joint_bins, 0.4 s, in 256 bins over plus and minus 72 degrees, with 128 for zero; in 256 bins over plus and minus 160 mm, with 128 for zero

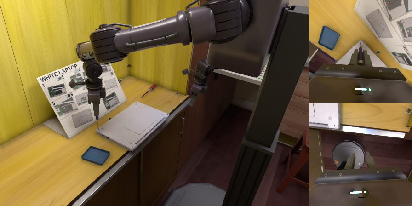R joints -31 38 -20 123 -34 -65 63, 254 -181 842, 17 3 -99, 16 -99 0, 32. L joints 72 30 -98 63 -68 -7 -18, 550 217 884, 0 0 -100, 64 -77 -1, 15. Torso joints 863. Base. Camera -107 846 1501, 42 -73 -54, -85 -52 5

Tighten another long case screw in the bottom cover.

128 128 128 128 128 128 128 74 137 126 109 130 137 140 59 0 129 128 128 128
